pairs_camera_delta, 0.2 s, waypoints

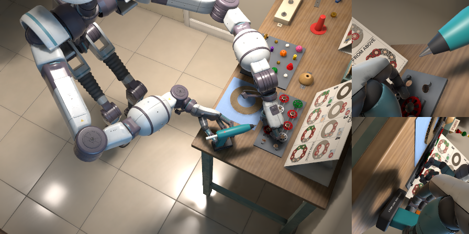R 179 93 1537, 29 92 -28, 95 -24 20, 41, tips 22 48 154, 33 95 155, 6 124 154. L 421 57 1589, 10 50 86, -42 -77 49, 21, tips 25 -29 134, 25 -85 135, 9 -54 87. Base. Camera 1476, -8 -48 -88

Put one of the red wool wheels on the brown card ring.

R: position x=+5 y=-19 z=-27 rotation rx=-0.6 ry=+0.3 rz=-0.1 grip=-15 thumb thumb_x=+6 thumb_y=+25 thumb_z=-9 index index_x=-3 index_y=-22 index_z=-5 middle middle_x=+0 middle_y=+0 middle_z=+0 | L: position x=+4 y=-32 z=-8 rotation rx=-0.1 ry=-0.6 rz=+0.0 grip=-14 thumb thumb_x=+0 thumb_y=-7 thumb_z=-3 index index_x=+1 index_y=+9 index_z=-3 middle middle_x=+0 middle_y=+0 middle_z=-4 | base forward=+0 left=+0 turn_left=+0.0
